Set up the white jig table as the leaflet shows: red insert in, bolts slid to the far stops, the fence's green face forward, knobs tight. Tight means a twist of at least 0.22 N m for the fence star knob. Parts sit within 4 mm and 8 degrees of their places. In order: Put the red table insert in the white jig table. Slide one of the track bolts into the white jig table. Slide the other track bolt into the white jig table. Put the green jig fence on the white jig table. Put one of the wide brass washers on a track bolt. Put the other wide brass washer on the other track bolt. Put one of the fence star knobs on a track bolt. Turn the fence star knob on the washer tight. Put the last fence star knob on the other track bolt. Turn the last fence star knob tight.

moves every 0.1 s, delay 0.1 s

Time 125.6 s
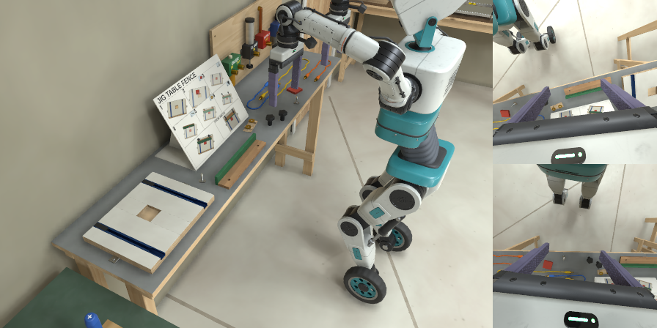C539 R587671622500600500442500418128e646616667 L533666540500600500442500418128e592614495

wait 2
L500501498500499500500
L500502494501497500500
L500502490501496500500
L500504486501495500500
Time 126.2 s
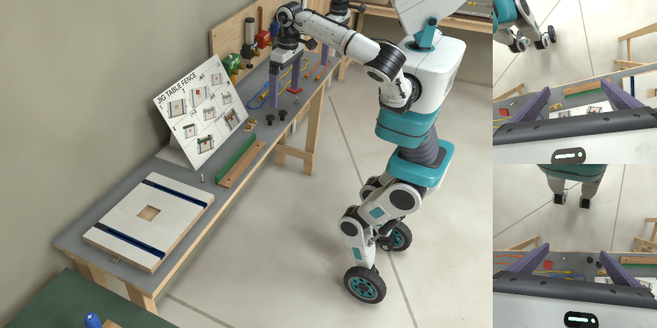C539 R587671622500600500442500418128e646616668 L533667537500600501445501416128e593615493

L500506484502493500500
L500509482503492500500
L500511480503492500500e504517482
L501513480503491499500e503520481
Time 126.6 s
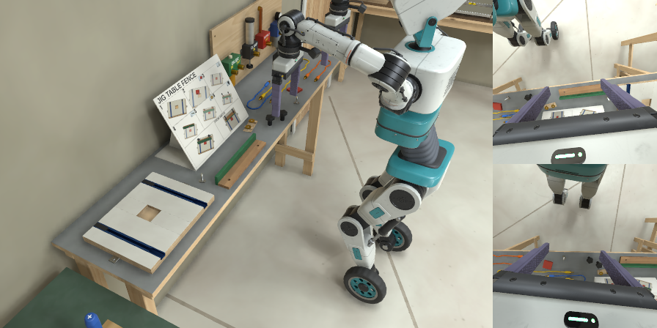C539 R587671622500600500442500418128e646616668 L534670529499600505455504411128e595621486

L502516481503490498500e502521482
L502520483503490498500e502523482
L502523486503490498500e501527483
L501525490504491497500e498529485
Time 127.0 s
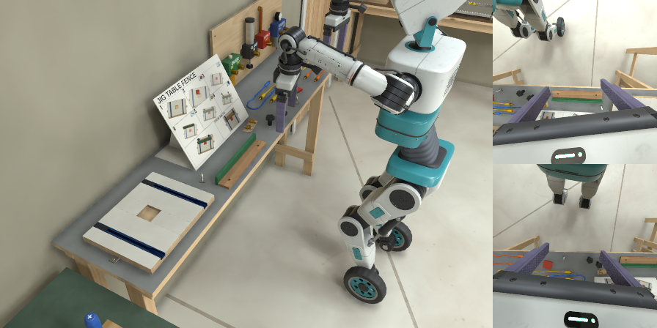C539 R587671622500600500442500418128e646616668 L534679522501599511470510405128e596633477

L501526495504492497500e496531487
L501527500503493497500e493533489
L501528506503494497500e489534493
L502526514504496496500e488532496
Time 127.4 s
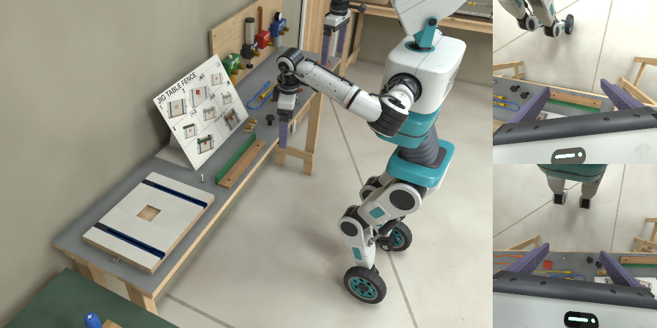C539 R587671622499600500442500418128e646616668 L535691522503598517481518403128e593647472

L506522522504498495500e486529500
L509518527504499494500e484528503
L511514530504501494500e482526506
L510510533504502495500e481522508
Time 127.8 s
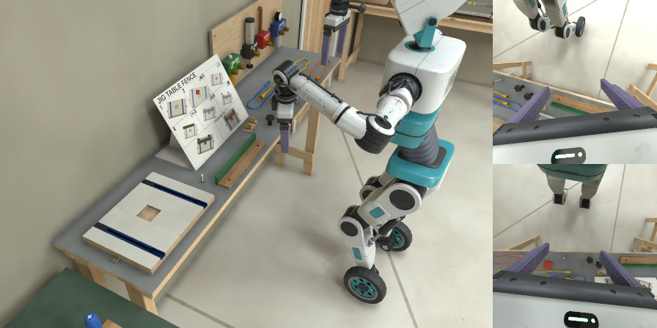C539 R587671622500600500442500418128e646616668 L538699533511596524485526405128e586660473

L510508534502503496500e479517512
L511504534500504497500e479513514
L511502532499504498500e479510515
L510499530499504500500e480507517
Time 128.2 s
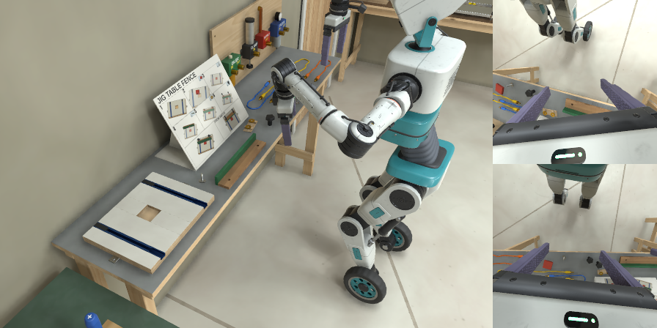C539 R587671622500600500442500418128e646616667 L543702548517596524481527406128e577666479

Re500500501 L510496528498505501500e481500517
L510495526497505502500e483496518
Re500501500 L510492525495504503500e482491519
L509492520495503503500e485488519
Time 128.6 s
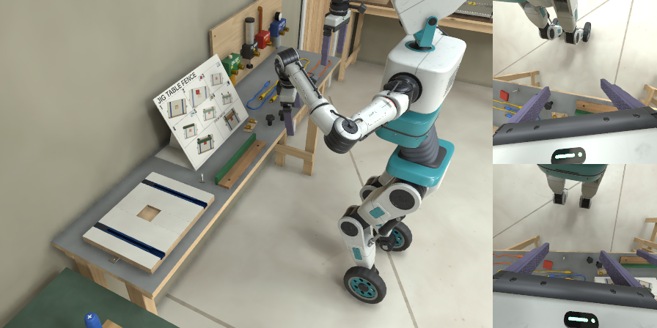C539 R587671622500600500442500418128e646616668 L547700560515597517474521406128e569665487

L507492516495503504500e488490515
L506493513495503505500e489488516
L505493511495502505500e492486513
L504492508496501504500e494487511
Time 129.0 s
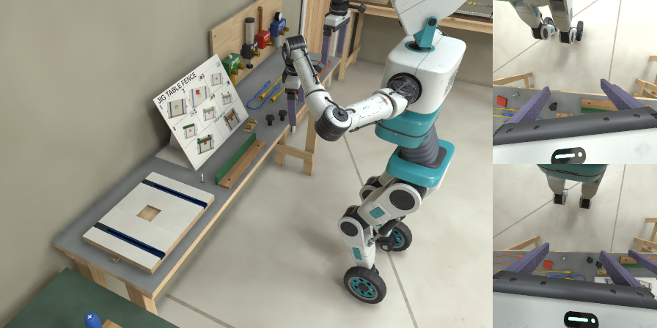C539 R587671622500600500442500418128e646616668 L550696566509599509469511405128e564659494

L504493506496501504500e496488508
L503494504496500504500e497488508
L502495503496500504500e497491507
L501496502497500503500e498492506
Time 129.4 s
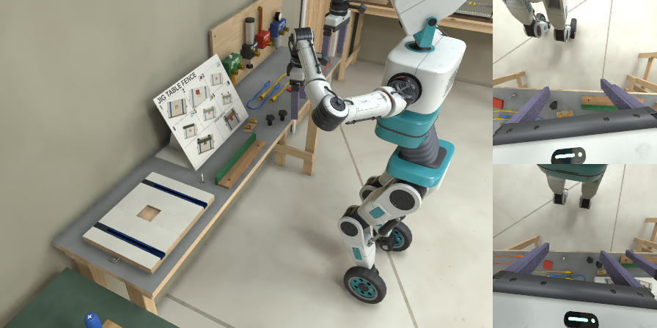C539 R587671622500600500442500418128e646616668 L551694568503600502468503405128e562654498

L501497502498500502500e499493504
L501498501499500502500e500495502
hold
L500499500
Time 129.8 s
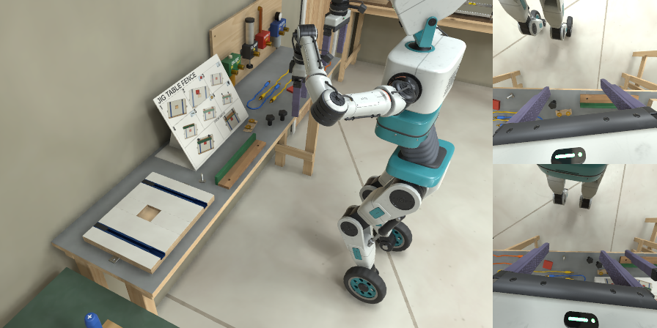C539 R587671622500600500442500418128e646616668 L551693568500600500468500405128e562652499

hold
hold
hold
R509500509 L506508510500500500462
R519500519 L513517521
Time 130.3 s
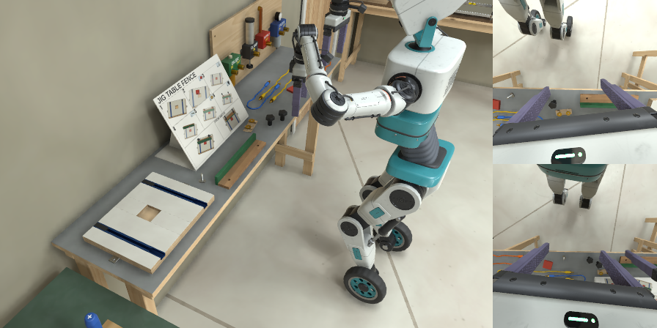C539 R588671624500600500442500418128e647616669 L552694570500600500468500405128e561652500

R527500529 L519523531
R532500534e532498532 L522526536
R535500535e536500532 L523528538
R536499535e536504531 L524529538
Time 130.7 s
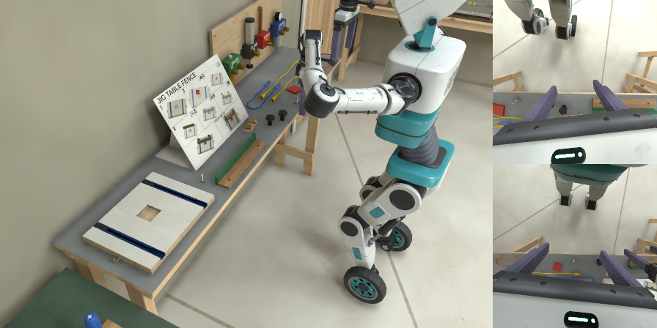C539 R602671638499600500442499418128e661616684 L561705585500600499468499405090e556651512

R535499536e536507529 L524529538
R535500536e537509526 L523527536
R535500536e538511523 L519523529
R535500536e538513521 L513516522
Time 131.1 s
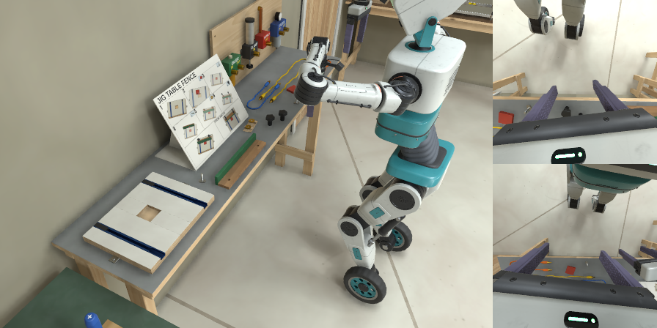C539 R617671654499600500442499418128e678620697 L571717600500600499468499405090e551651528

R535500535e538515519 L507508512
R535500536e538517516
R535499536e537519514
R535499536e536520511
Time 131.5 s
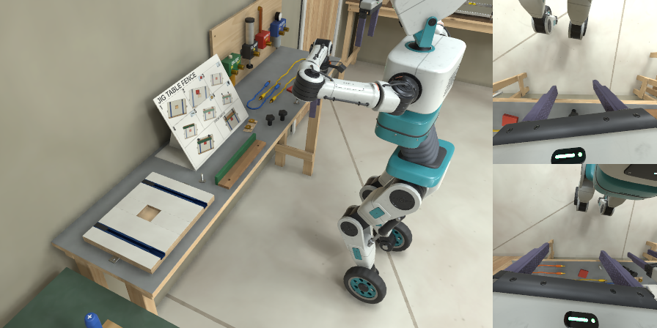C539 R633671670499600500442499418128e696628705 L573719603500600500468500405090e550651532

R535500536e535521508
R535500536e534522506
R534500536e534519502
R533500534e536510495
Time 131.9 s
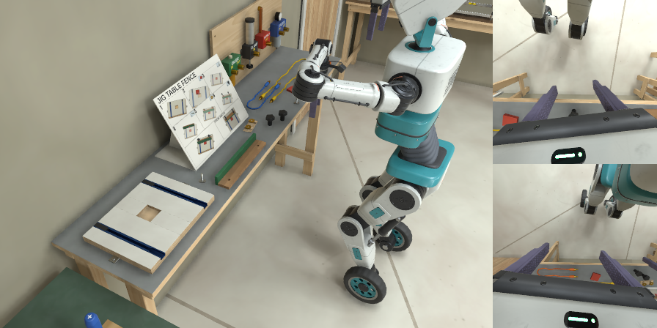C539 R648671687499600500442499418128e713638708 L572719604500600500468500405090e550652532

R527499527e531502491
R519499520e522498491
R509500511e511497494
hold
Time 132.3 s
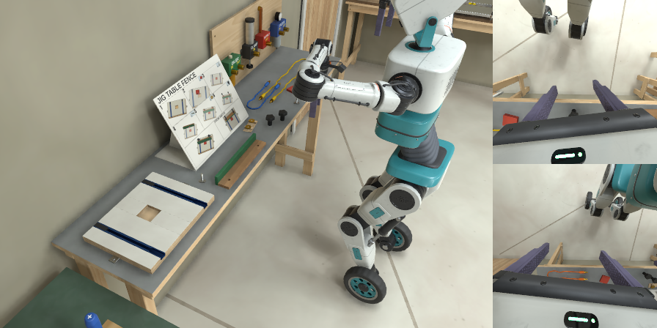C539 R657671696499600500442499418128e724639704 L573719603500600500468500405090e550652532

R500499500500500499500
R500499500
hold
B501500499
B506500492
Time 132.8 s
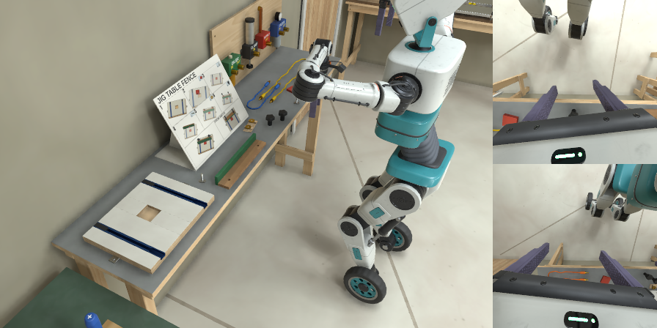C539 R657671696500600500442500418128e723638704 L572719603500600500468500405090e550652532

B516500479
R500501501 B527499463
L499501502 B536498450
L500501502 B543498441
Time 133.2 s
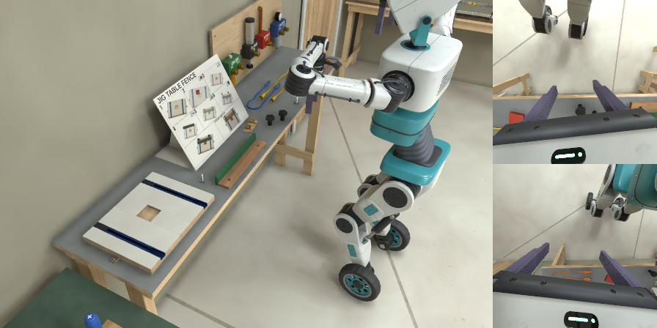C539 R660671702500600500436500423128e728638705 L568719617500600500461500408090e537652551

B549497434
R500500501 B551497431
B550497432
L501500500500501500500 B546497436
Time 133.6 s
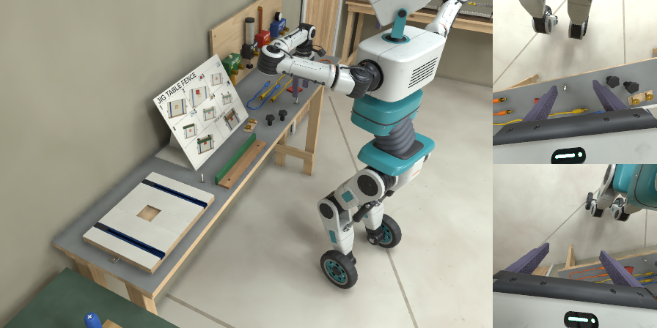C539 R668671716500600500421500438128e735639705 L561719652500600500443500418090e517652595

B541497443
L500499500500500500500 B533498454
R500500499 B524499467
B513500482
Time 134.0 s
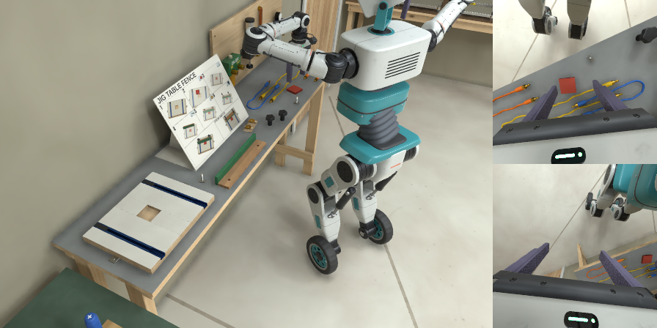C539 R677671726500600500412499452128e741639704 L561719680500600499430500429090e509652628

L500499498
R499499499
hold
hold
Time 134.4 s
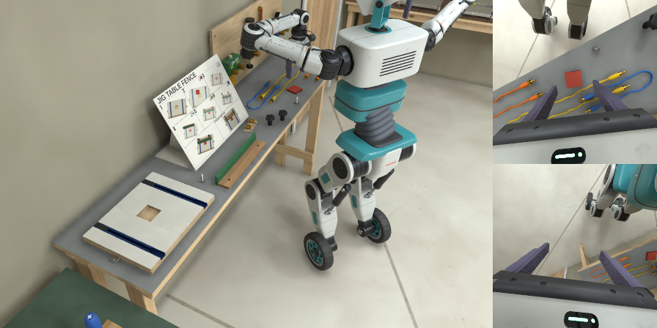C539 R678671726500600500411500454128e741638704 L561719683500600500428500430090e509652629

hold
hold
hold
L501506503
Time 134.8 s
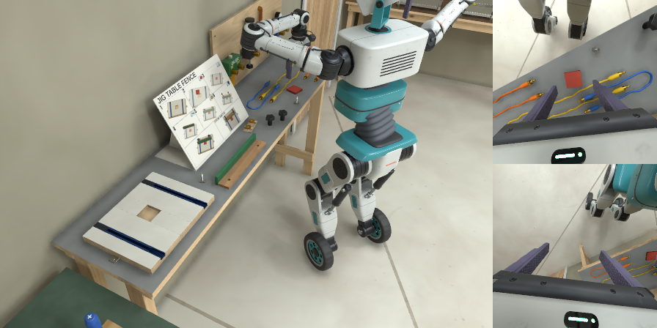C539 R678671727500600500411500454128e741638704 L561719683500600500428500430090e509652629

L501512506500499500500
L501514504
L501514501
L500509500
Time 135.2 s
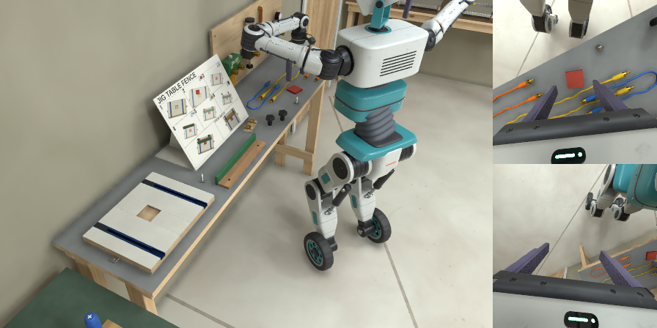C539 R678671727500600500411500454128e741638704 L561725685500600500429500430090e509654631

hold
L500500500
hold
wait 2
L500509500500500500478
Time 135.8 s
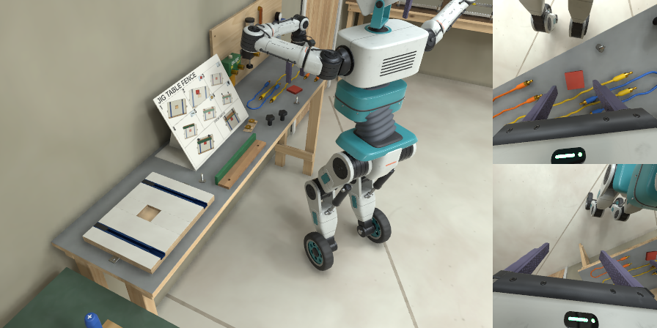C539 R678671727500600500411500454128e741638704 L561726685500600500429500430090e509655631

L500519500
L500524499
L501524499
L501520500
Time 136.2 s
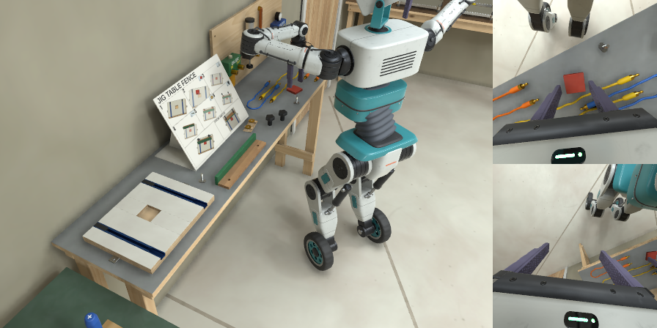C539 R678671727500600500411500454128e741638704 L561735684500600500429500430068e509659632

L500514500
L499508500
hold
L500500500
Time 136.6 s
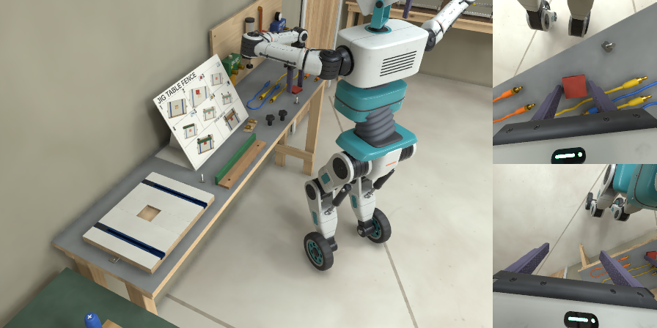C539 R678671727500600500411500454128e741638704 L561739684500600500429500430068e508661632

L500499501501500500460
L500499501501500500460
L500500500500500500460
hold
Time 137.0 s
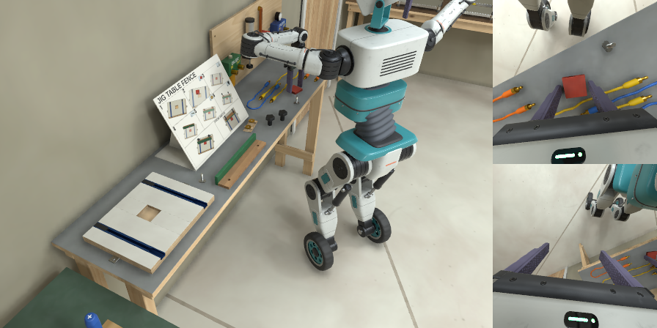C539 R678671727500600500411500454128e741638704 L561739685500600501429500430062e508661632

L500500500500500500460
L500500500500500500490
L500500500500500500490
L500500500500500500490
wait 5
L500487500e500490498
L499472499
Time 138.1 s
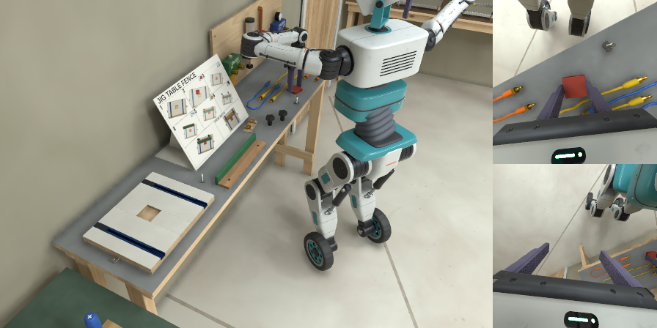C539 R678671727500600500411500454128e741638704 L561737685500600501429501430055e508660632

L495460494499499500500
L489457488499497500500
L479465478499495500500
L470478470499493500500
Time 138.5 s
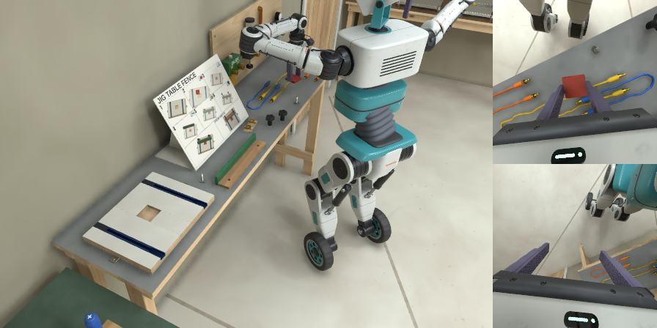C539 R678671727500600500411500454128e741638704 L556720679500600500432500427055e506653623

L465489465499492500500
L464497463499491500500
L464500463500491500500
L463501462499491501500
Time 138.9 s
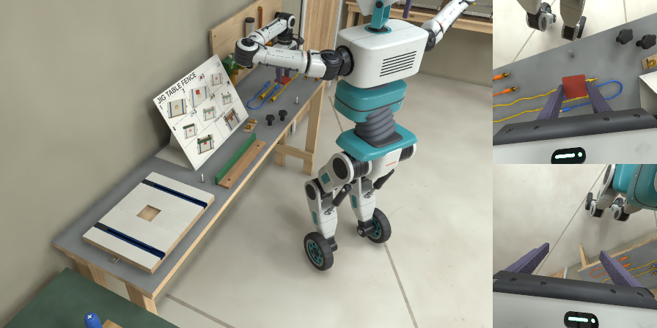C539 R678671727500600500411500454128e741638704 L541717663501600501442501418055e503658598

L463501462499491501500
L463500463499492501500
L464500463499492501500
L465500465499492500500
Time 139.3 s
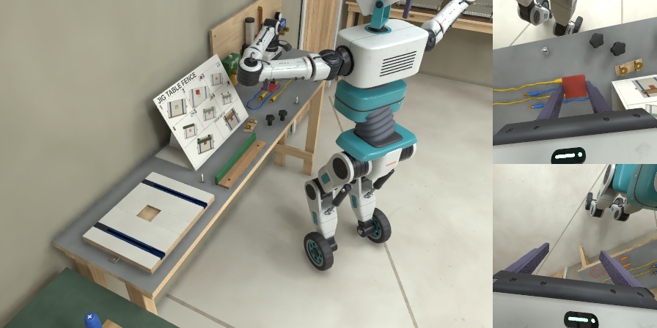C539 R678671727500600500411500454128e741638704 L525717646500600500453501412055e507665574

L472501472499493500500
L481501480499495501500
L490500490
hold
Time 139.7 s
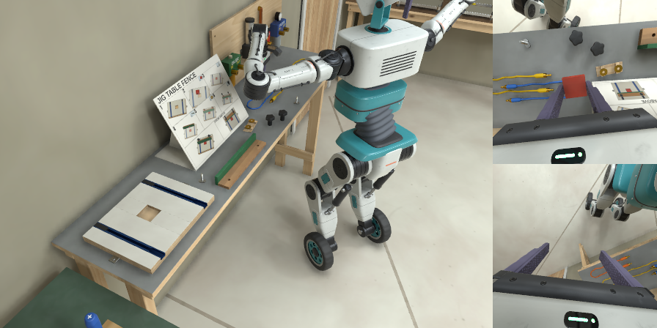C539 R678671727500600500411500454128e741638704 L516717636500600500460500408055e512669564

hold
hold
L500500500
B500500496
B500500489
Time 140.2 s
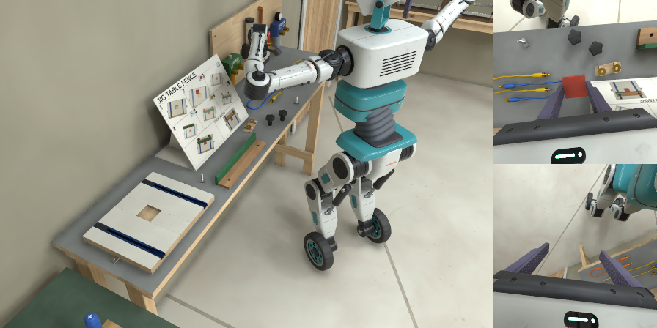C539 R678671727500600500411500454128e741638704 L516717636500600500460500408055e511669565

B500500480
B500500472
R501500500 L500500501 B500500464
B500500457
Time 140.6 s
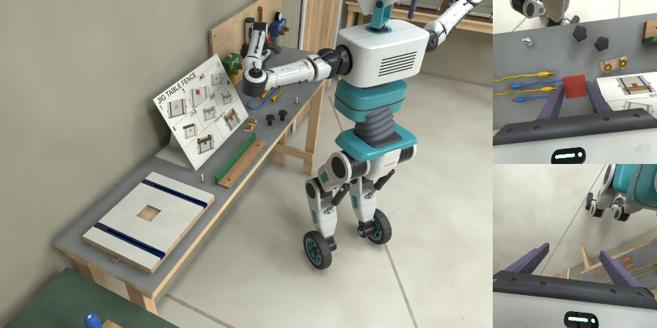C539 R686671724500600500408500460128e748638695 L517717645500600500454500411055e507669575

B500500451
B500500445
B500500438
L501499501 B500500433
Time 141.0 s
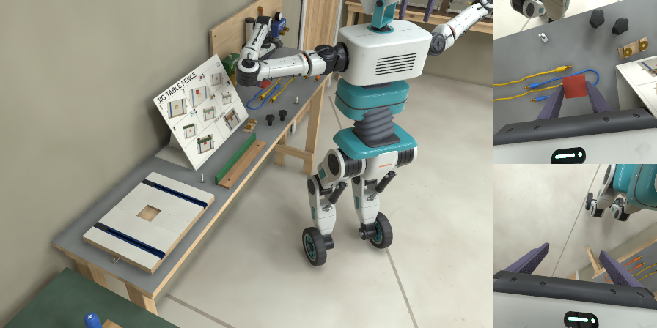C539 R702671715500600500403500475128e760638675 L523717664500600500440500420055e502669599

R501500499 B500500430
B500500426
B500500423
L500500500 B500500421
